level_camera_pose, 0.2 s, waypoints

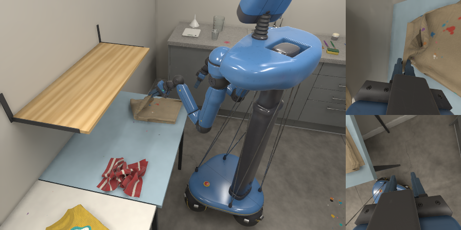R 213 1014 1650, -35 94 4, 34 9 94, 40. L -122 919 1365, -79 59 18, 58 81 -13, 11. Base. Camera 1851, 2 62 78, 100 -2 0
R553754663465594504534509594040 L469730591421559518558581487011 B500500500

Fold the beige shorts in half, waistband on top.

R553754663465594503534510593040 L469730591421559518558581487006 B456470500
